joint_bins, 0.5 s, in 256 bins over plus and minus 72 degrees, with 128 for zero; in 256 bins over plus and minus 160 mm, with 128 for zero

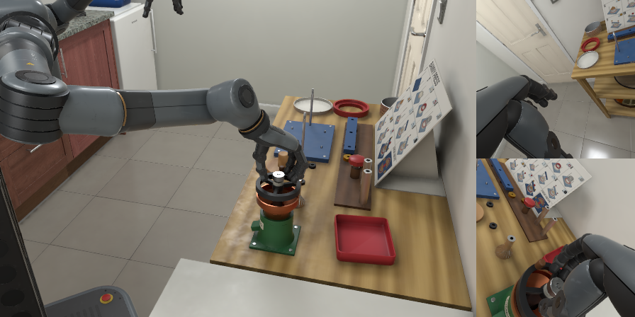R joints -29 89 10 119 56 -44 45, 492 -476 180, 0 1 -100, 98 -18 0, 40, tips 17 18 124, 26 74 124, 6 75 124, -15 75 121. L joints 25 64 1 129 60 -99 40, 525 303 375, 0 0 -100, -100 0 0, 96, tips 17 13 122, 29 -106 123, 6 -107 125, -18 -107 121. Torso joints 753. Camera 26 -1182 705, 40 77 -50, 88 -47 -1

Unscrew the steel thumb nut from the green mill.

130 127 126 129 122 124 139 107 128 128 128 128 128 128 128 128 128 128 128 128 128 128 128 128 128 128 128 255 128 128 128 128 128 128 128 128 128 128 128 128 128
